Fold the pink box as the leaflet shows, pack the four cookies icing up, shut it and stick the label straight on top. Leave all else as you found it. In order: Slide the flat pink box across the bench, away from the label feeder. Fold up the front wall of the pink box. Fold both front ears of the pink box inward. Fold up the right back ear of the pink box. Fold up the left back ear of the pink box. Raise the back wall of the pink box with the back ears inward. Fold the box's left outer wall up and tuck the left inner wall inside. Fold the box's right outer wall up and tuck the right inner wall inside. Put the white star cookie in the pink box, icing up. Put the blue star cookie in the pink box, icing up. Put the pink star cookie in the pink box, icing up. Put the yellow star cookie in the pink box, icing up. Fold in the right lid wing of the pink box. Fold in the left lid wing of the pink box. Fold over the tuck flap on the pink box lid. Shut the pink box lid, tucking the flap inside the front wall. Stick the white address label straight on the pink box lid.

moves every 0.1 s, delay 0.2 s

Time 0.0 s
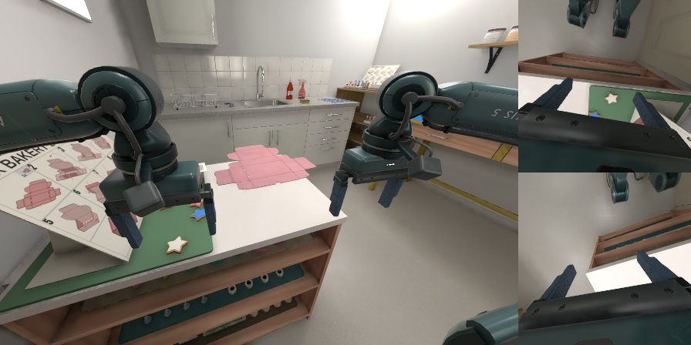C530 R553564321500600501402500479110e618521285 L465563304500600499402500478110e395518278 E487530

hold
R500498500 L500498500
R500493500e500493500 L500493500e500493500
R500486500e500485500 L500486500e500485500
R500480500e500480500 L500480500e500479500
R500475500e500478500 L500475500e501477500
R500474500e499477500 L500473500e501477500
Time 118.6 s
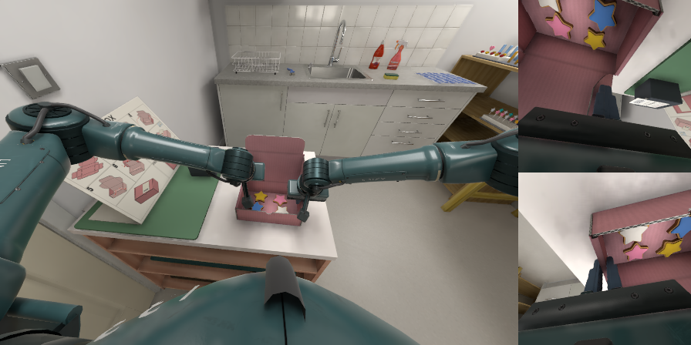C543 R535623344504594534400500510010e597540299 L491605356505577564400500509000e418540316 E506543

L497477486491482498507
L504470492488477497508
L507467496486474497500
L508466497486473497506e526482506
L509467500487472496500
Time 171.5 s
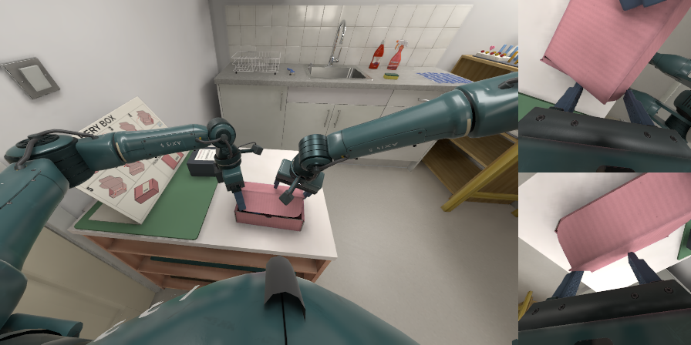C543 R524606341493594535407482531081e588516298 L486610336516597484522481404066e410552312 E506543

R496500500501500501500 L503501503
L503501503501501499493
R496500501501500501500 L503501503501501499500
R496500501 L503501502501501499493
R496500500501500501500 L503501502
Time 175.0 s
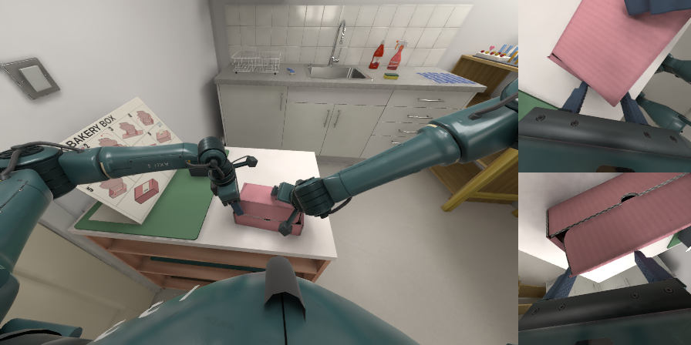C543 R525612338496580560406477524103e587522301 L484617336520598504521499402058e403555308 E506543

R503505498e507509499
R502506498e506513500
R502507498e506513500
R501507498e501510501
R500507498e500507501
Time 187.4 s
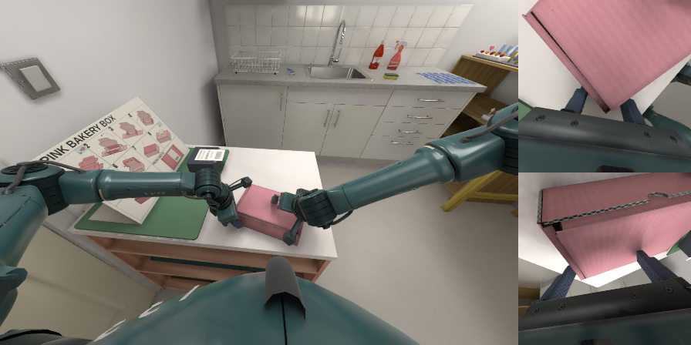C543 R525618336493580559404477519110e592532301 L482632333523596516529509405053e400561304 E506543

R497500501497498502500 L503497502497500501500
R498498501495499502500 L503495502496500501500
R499498502493499503500 L504492502494501501500
R499497504492499504500 L504490503492501502500
R500496506490499505500 L504487503490500503500
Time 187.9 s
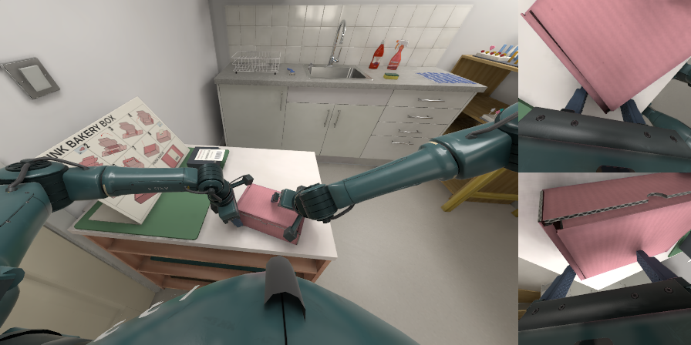C543 R526618337491584554405477520110e593530300 L482631334520597509528503404053e402560306 E506543

R500496507488499506500e509493494 L504485504488500504500
R501496508486499506500e511500494 L504484504487500504500
R501496508486499507500e509501495 L505484505487500504500
R501497508486499507500 L505485505487500505500
R501497508487499506500 L505486505487500504500
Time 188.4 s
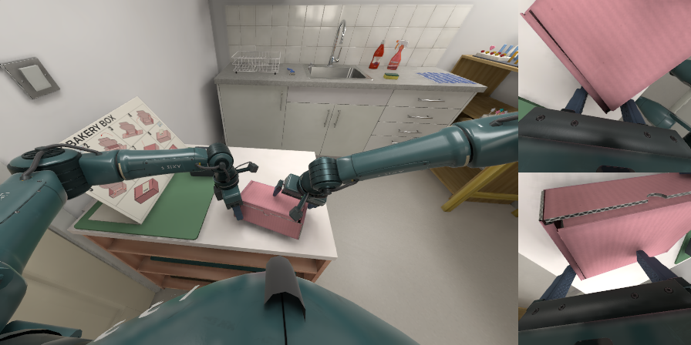C543 R527616341483592534407473525110e597527297 L483624335512599488529485406053e409556311 E506543

R500498505492499505500 L504491503492500502500
L503496501
hold
hold
R498499502496500502500 L504495502496500501500
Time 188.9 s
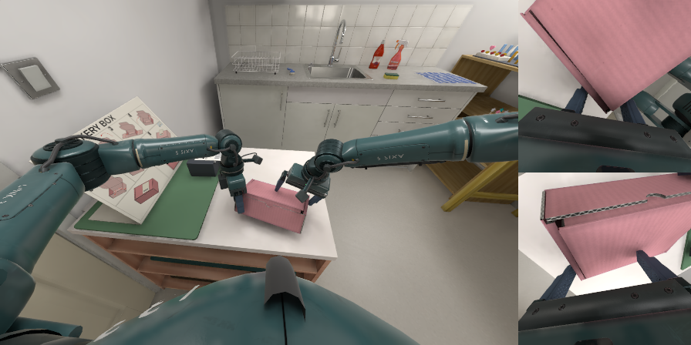C543 R528615343477595523408471527110e598528296 L484620337507597477531476408053e415555314 E506543

R499499505492500504500 L505491503491500502500
R500499505490499505500 L505489505490500503500
R500498505490499505500 L505489505491500503500
R500499504491499505500 L504490504491500502500
R499499504492500504500 L504492504491499502500
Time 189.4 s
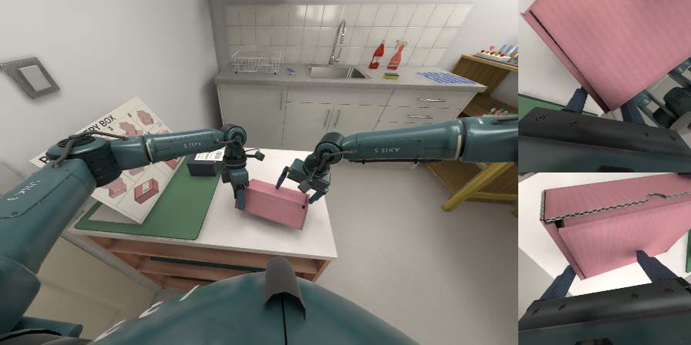C543 R529614345473596511409471530110e598532297 L485617339502594465533466412053e422554316 E506543

R500500504492500504500 L504493504492499502500
R499500504492499504500 L504493503493500502500
R499500503492499504500 L504493503493500502500
R499499503493500504500 L504493503493500502500
R500500502493500504500 L504494504493500502500
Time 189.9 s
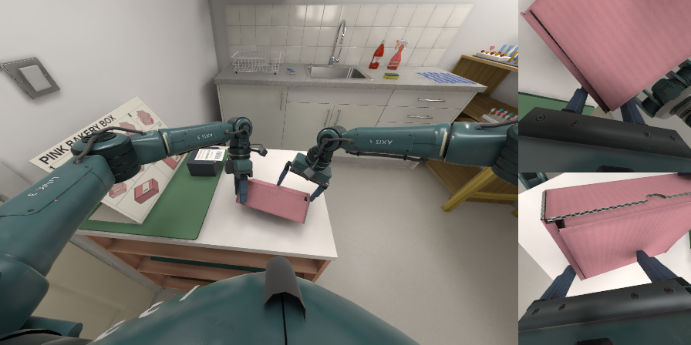C543 R530614348468595497410471533110e597537298 L486613340498587451536455418052e431554319 E506543

R499501502493500503500 L504494504493500501500
R499501502493500503500 L504494504493499501500
R499500502493500503500 L504495503493499502500
R499501502493500503500 L504495503493500502500
R499501502493500503500 L504495503494500502500e522496501
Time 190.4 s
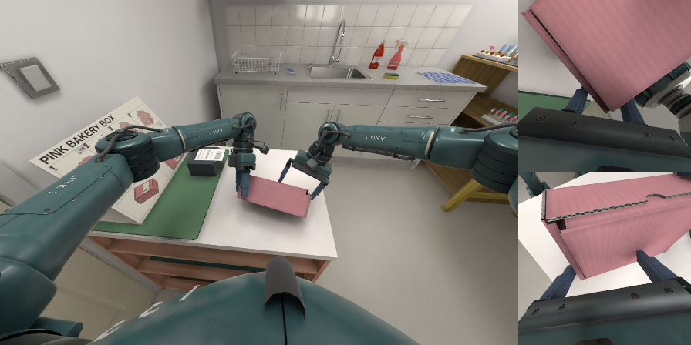C543 R530614350463592485412471537110e594542300 L487611343495580441539447425052e441554320 E506543

L503496502496500501500e514495500
R498499500498500502500
hold
R498499499500500501500
hold
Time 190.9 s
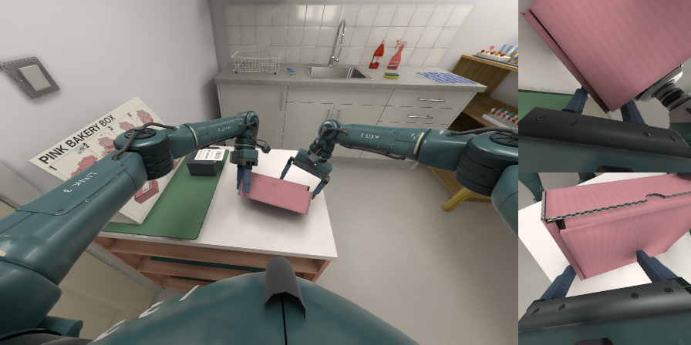C543 R531614351461590479412471539110e592544301 L487609343493577436540444428052e447553320 E506543

hold
R496499498505500498500 L500504497505499497500
R495499497511500496500 L499508494511499495500
R494498495513499496500 L498509493514499494500
R495498495514499496500e509482495 L499508493514499494500
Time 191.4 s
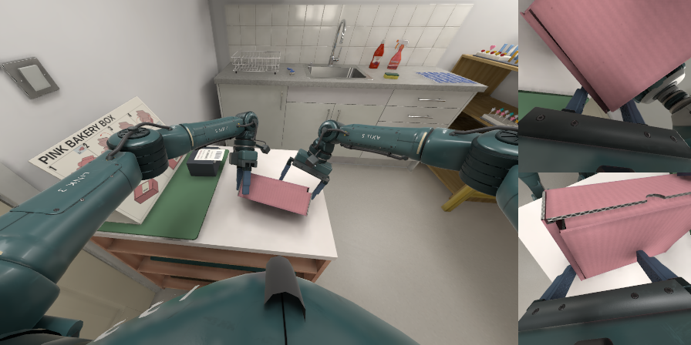C544 R530614350463592484412471537110e592543301 L487610343494580440539447425052e443553320 E506543

R495499495514499496500e507480495 L500509494514499494500
R494499495514499496500 L499510494514499494500
R494500495514499496500 L499511495514499494500
R494500495514499495500 L500510496514499494500
R495501495514499496500 L501511496514499494500
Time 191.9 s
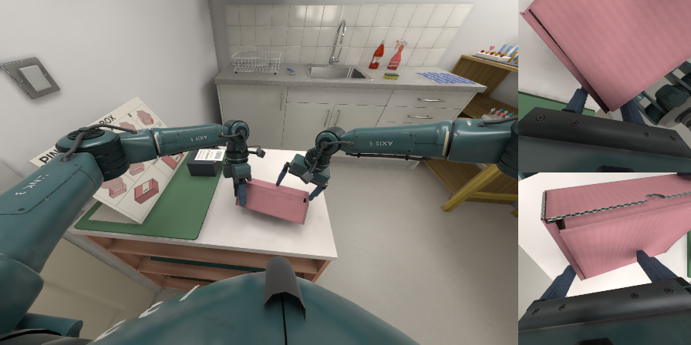C543 R529614348471595507409470528110e597534298 L485616339503593463537464414052e425552318 E506543

R495502496514498496500 L501512497514499494500
R495502496513498496500 L501512497514499494500
R494502495513498496500e497497501 L501512498513499495500
R495503496513499497500e502506500 L501511499512499495500
R496504496512499497500e502510501 L502510500512499495500
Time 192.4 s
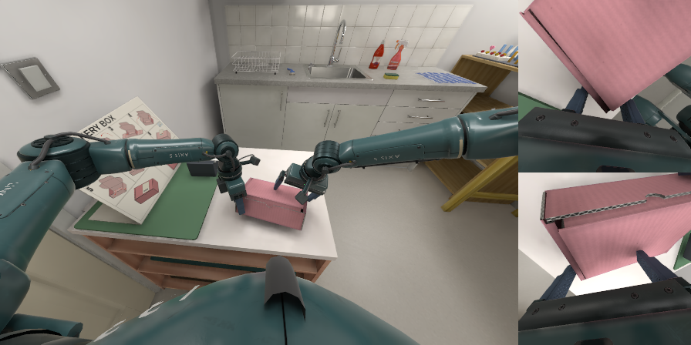C543 R527615346480592533405473517110e596527297 L484624337512599489536486408052e411553312 E506543

R496504497511498497500 L502510500512499495500
R495504497510498498500 L502510500511499496500
R496504497509499498500 L502508501509500496500
R497504497508499498500 L503507501508500496500
R496504498507499498500 L503506501507500497500
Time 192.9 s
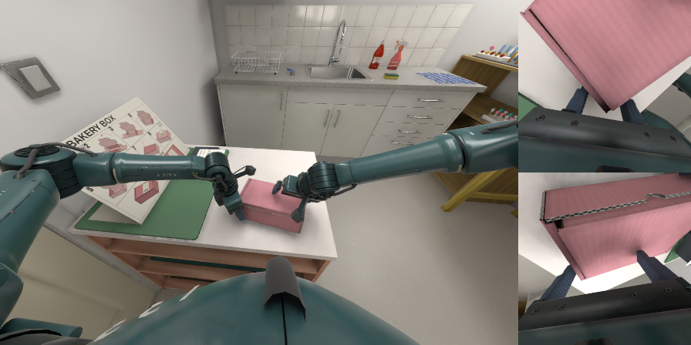C543 R526617345484585550404476511110e597531298 L484630337518598509538501407052e405556309 E506543

R496503498506499499500 L503506501506500498500
R497502498 L503503501504500498500
R497501498501499500500
L502500500501501499500
hold
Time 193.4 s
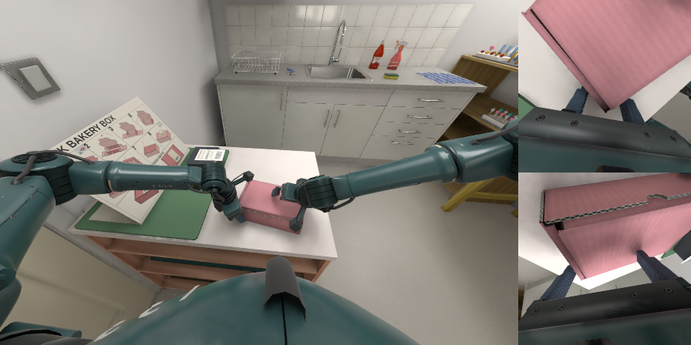C543 R526618344486581557403478508110e596534299 L484632337521596517539508408052e403558307 E506543

hold
R498501499 L502500500500500499503
R500501499 L500500500500500499504
R501502499
R502502499 L499500501
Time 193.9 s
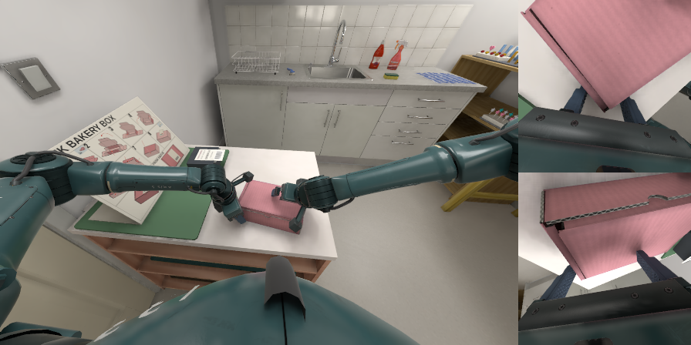C543 R526618344486581557403477508110e596534298 L484632337522596517539508408056e403558307 E506543

R502503500
R501505500
R501506500500500500500
R502506500
R502506500
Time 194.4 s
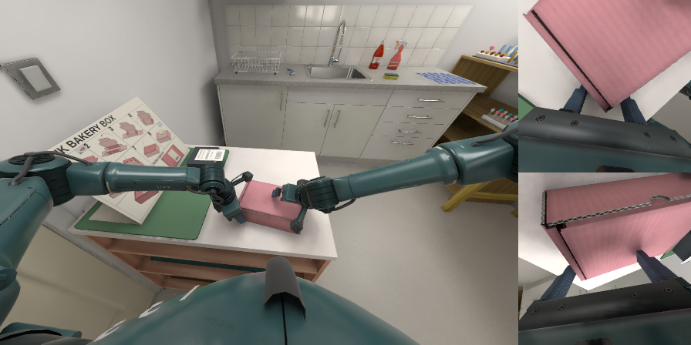C543 R526619344485581557403477507110e597535298 L484632337522596518539508408056e403558307 E506543

R502506500
hold
hold
R501504499
R501505499
R501505498
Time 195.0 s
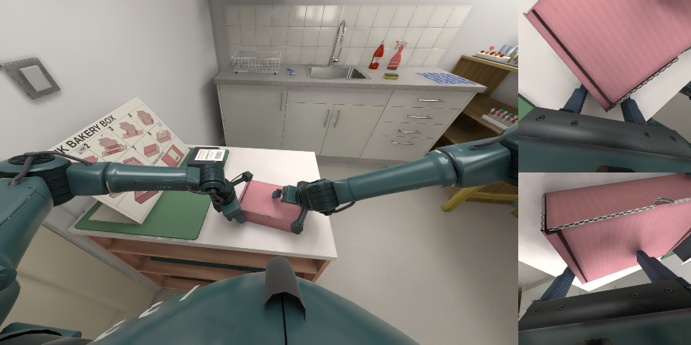C543 R526620344484580558403476507110e597537298 L483632337522596518539508408056e403558307 E506543

R500505497
R500505495
R500505495
R500504496
R500503497
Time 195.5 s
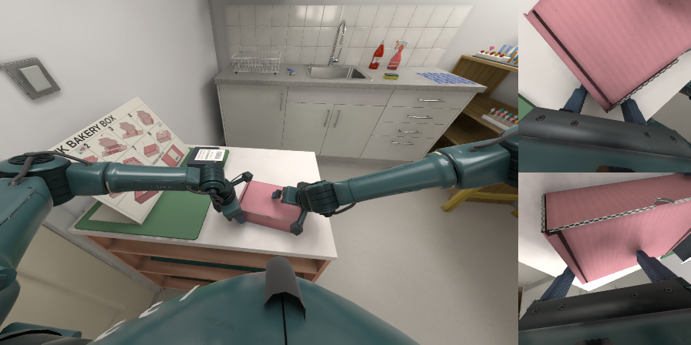C543 R526620344484580558403475508110e598537298 L483632337522596517538508408056e403558307 E506543

R500502497
R500501498
R500500498
R500499499
R500498499
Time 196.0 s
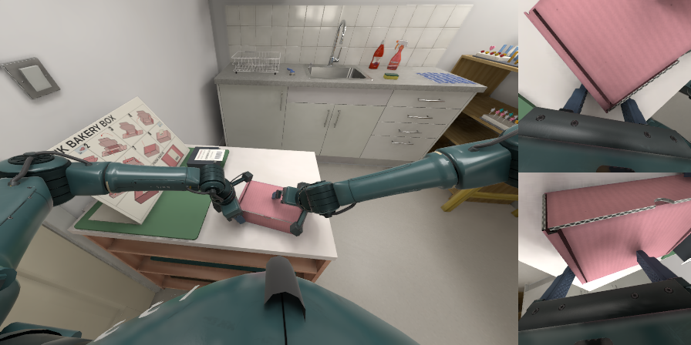C543 R526620343485580558403476508110e598537298 L483632337522596517538508408056e403558307 E506543

R500497500
R500496500
R500496500
R501496500
R501497500
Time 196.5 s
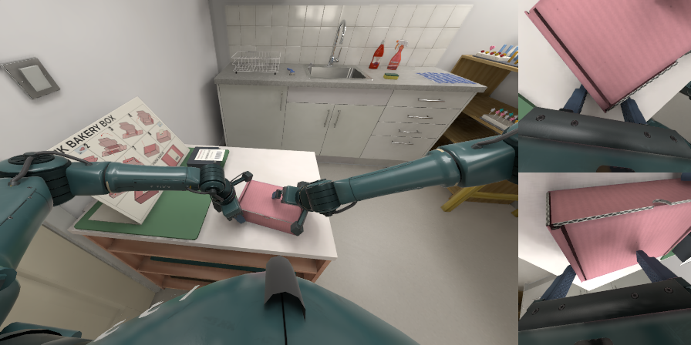C543 R526619342485581557403477507110e598536298 L483632337522596518539508408056e403558307 E506543

hold
hold
hold
R505488499e504488496 L497497498500500500503
R510477497499502501492e510480491 L494494497500500500504
R512476496497507504500e512482489 L493485497
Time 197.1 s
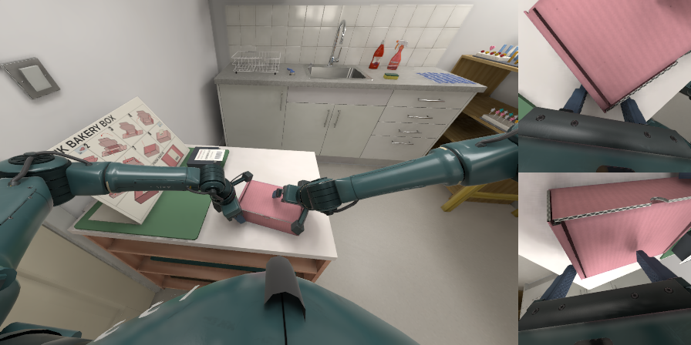C543 R527618342485581557403477507110e598533297 L483632337522596517538508408057e402558306 E506543

R512483496495513506484 L494477498
R512488496493518508500 L496467499500502501500
R512492496491521510483 L499462501500504501496
R511494495491523511500 L507464505499510501500e506478507
R511495495491523511483 L514470510497516502490e514482512
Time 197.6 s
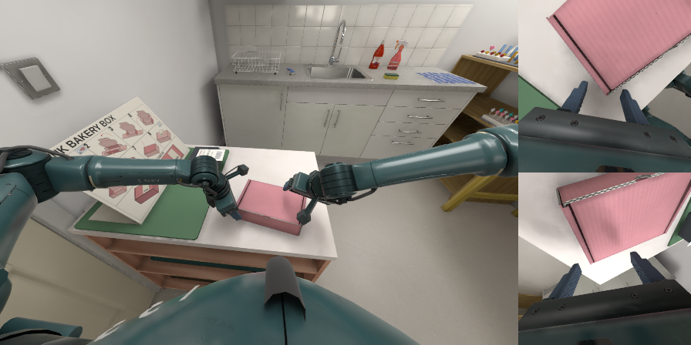C543 R533608340488583554408471526089e604528293 L481622336522596518538508408060e399553305 E506543

R511496496491523511500 L521475515496522504500
R511495496491524511484 L525480517496527504493
R511495495491524511500 L526483518496529504500
R510495495491523511484 L525484518496529504500
R510495495491523511500 L519487514498522503500
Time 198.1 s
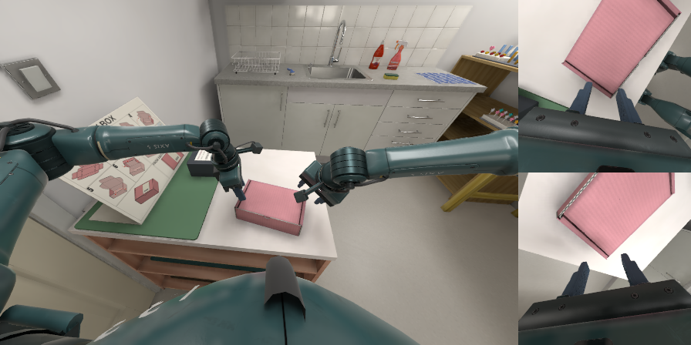C543 R538605338492590543436462566054e609529289 L489607342521598506506505400042e408545312 E506543

R510495495490523511484e509499491 L513491509499514502500
R509494495490523511500 L505497504499507501500
R509494496491523511483 L501500502500502500497
R509494496491523511500 L500500501500500500497
R510494495491523511483 L500500500
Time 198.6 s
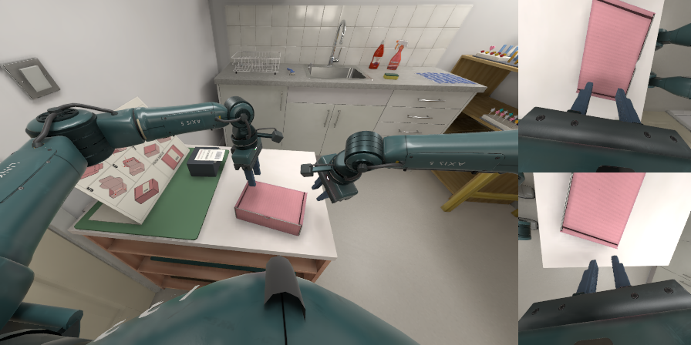C543 R544602335489595531479468592026e614529284 L498601348516599494471499404042e422543318 E506543

R510495495491523511500
R508495496492522510500
R505497498495513506500
R502498499498504502500
hold
